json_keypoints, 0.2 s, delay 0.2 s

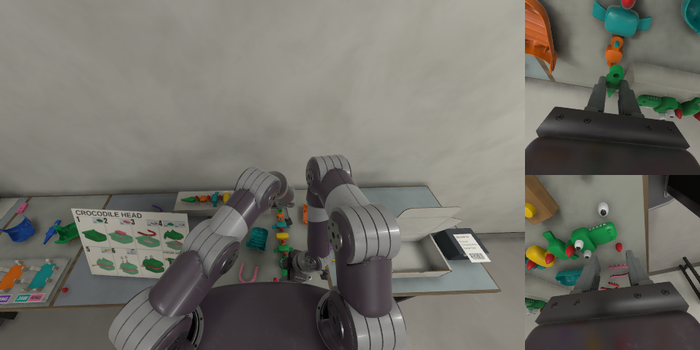R 243 -95 71, 7 37 -93, -99 17 -1, 47. L 532 -104 84, 42 0 -91, -1 100 0, 25. Base. Head -2 49. Camera 21 -5 895, 65 -2 -76, -4 -100 0
{"right": {"points": [234.5, -139.0, 181.7, 275.8, -100.1, 70.8, 209.7, -88.9, 70.4]}, "left": {"points": [482.3, -104.1, 193.0, 532.0, -81.1, 83.9, 532.6, -126.2, 84.0]}, "base": [0.0, 0.0, 0.000], "head": [-0.039, 0.859]}

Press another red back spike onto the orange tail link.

{"right": {"points": [230.1, -128.9, 176.6, 267.0, -84.4, 66.2, 200.1, -80.1, 66.0]}, "left": {"points": [522.5, -116.7, 169.1, 573.2, -106.7, 60.2, 573.4, -126.9, 60.4]}, "base": [-0.2, 0.2, 0.000]}
